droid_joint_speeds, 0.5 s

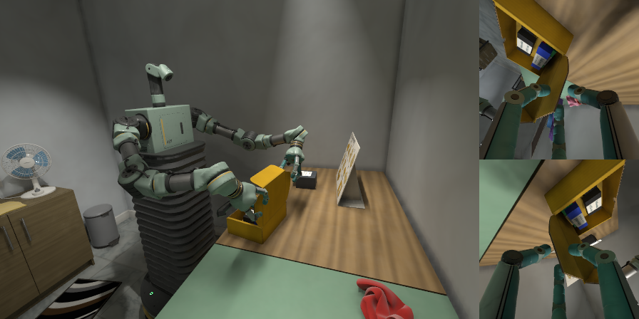R joints 64 33 -52 60 127 -90 -68, 647 -171 182, 14 71 -70, -37 69 62, 33, tips 0 -23 147, 22 13 146, -22 13 146. L joints 62 15 -18 46 108 -117 -66, 664 133 183, 6 -72 -69, 45 64 -62, 33, tips 0 24 146, 21 -12 147, -21 -13 146. Torso joints 408. Base. Camera 965 -792 561, -50 82 -28, 86 50 -7

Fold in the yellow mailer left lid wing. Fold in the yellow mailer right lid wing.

[-0.01, 0.01, 0.00, 0.02, 0.00, 0.01, 0.01, 0.88, 0.000, 0.018, 0.000, -0.013, -0.007, 0.000, 0.013, -0.006, 0.000, 0.00, 0.00, 0.00, -0.01, 0.00, 0.00, 0.00, 0.89, 0.000, -0.014, 0.000, -0.016, 0.010, -0.002, 0.013, 0.008, 0.000, 0.000, 0.000, 0.000, 0.000]
